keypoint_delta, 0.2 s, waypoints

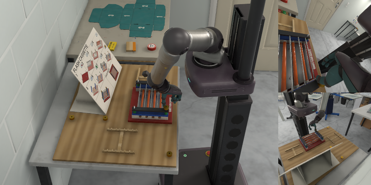R 134 1240 1445, -1 100 0, 77 0 64, 39, tips 23 18 125, 24 72 126, 6 72 125, -10 40 66, -21 39 59. Base. Camera 1345, -1 63 78, 100 1 0

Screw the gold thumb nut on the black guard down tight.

R511500489507501504497500496t490507499i500500500m500500500r500500500l500500500 B500500500
